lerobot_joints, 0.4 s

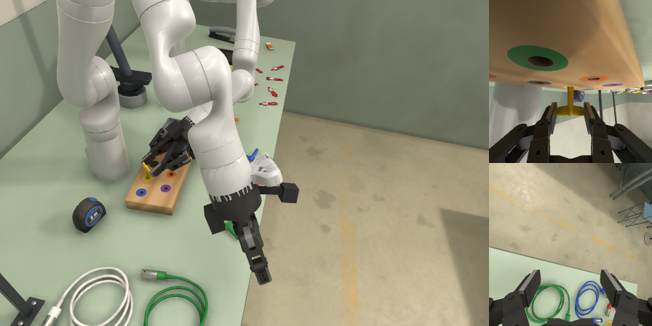R joints -23 19 20 114 -27 17 82, 480 -659 211, 42 -32 -85, 21 -88 44, 85. L joints 37 75 -44 71 -33 39 112, 194 -357 78, -63 -62 -47, 70 -71 0, 41. Camera 442 -947 717, -2 71 -71, 99 11 9
{"right_j1.pos": -23.0, "right_j2.pos": 19.3, "right_j3.pos": 20.1, "right_j4.pos": 113.9, "right_j5.pos": -27.1, "right_j6.pos": 17.4, "right_j7.pos": 81.7, "right_grip.pos": 100, "left_j1.pos": 36.6, "left_j2.pos": 74.8, "left_j3.pos": -43.6, "left_j4.pos": 71.1, "left_j5.pos": -32.8, "left_j6.pos": 39.1, "left_j7.pos": 112.2, "left_grip.pos": 48}

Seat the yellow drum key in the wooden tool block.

{"right_j1.pos": -22.9, "right_j2.pos": 19.3, "right_j3.pos": 20.1, "right_j4.pos": 113.9, "right_j5.pos": -27.1, "right_j6.pos": 17.4, "right_j7.pos": 81.7, "right_grip.pos": 100, "left_j1.pos": 37.0, "left_j2.pos": 75.7, "left_j3.pos": -42.6, "left_j4.pos": 70.8, "left_j5.pos": -34.0, "left_j6.pos": 39.1, "left_j7.pos": 113.7, "left_grip.pos": 36}
